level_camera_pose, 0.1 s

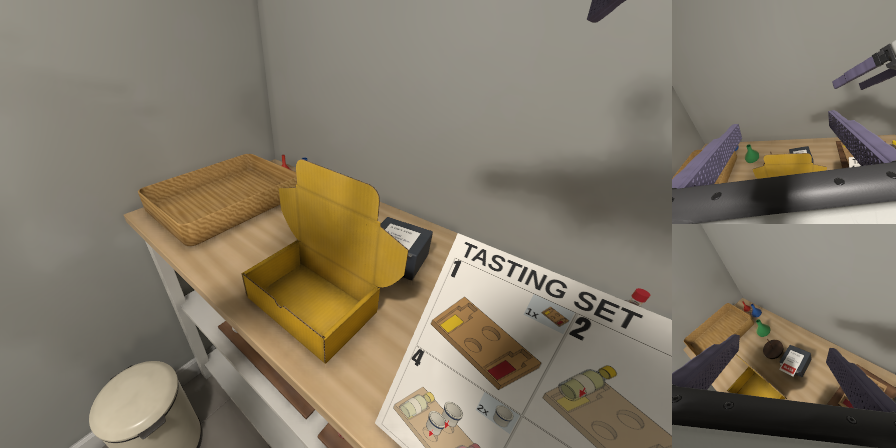R 191 -31 373, -11 62 78, 94 33 -12, 128. L -133 -93 296, 58 27 77, 80 -3 -60, 128. Base. Camera 499, 0 56 83, 100 0 0
R548492343489562578594533488128 L467477324558527577580497440128 B500500500

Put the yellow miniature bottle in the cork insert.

R557503350506566575585537461128
